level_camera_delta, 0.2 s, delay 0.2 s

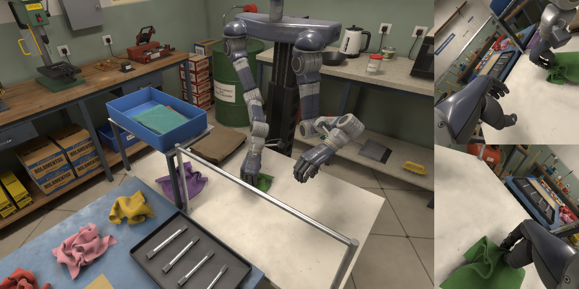R 123 803 812, -1 100 -2, -37 -2 -93, 7, tips 5 28 124, 21 47 125, 4 53 128, -13 49 122, -28 49 110. L 299 674 713, -16 97 -16, 93 20 30, 50, tips 15 -14 124, 21 -79 125, 4 -80 125, -12 -80 122, -28 -82 110. Base. Camera 845, -3 58 81, 100 5 0

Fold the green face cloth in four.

R500501501500500500493t514546478i497479489m501482490r502494497l500500500 L500500500t500500500i500500500m500500500r500501500l500500500 B500500500
